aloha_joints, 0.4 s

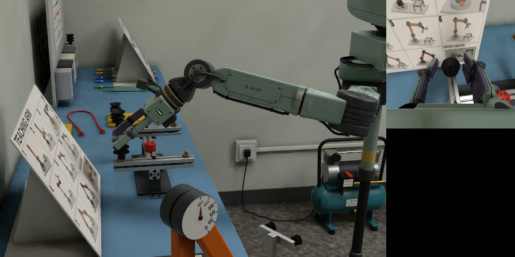R joints -67 97 79 90 99 54 -21, 920 178 1004, 76 -9 -64, -13 -99 -1, 56. Torso joints 617. Base. Camera 956 1459 1452, -15 -94 -32, -99 16 1
[-1.170, 1.695, 1.372, 1.572, 1.736, 0.934, -0.364, 0.46, 0.617, 0.000, 0.000, 0.000]

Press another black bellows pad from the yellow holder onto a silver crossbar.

[-1.128, 1.779, 1.339, 1.669, 1.747, 0.994, -0.524, 0.46, 0.617, 0.000, 0.000, 0.000]
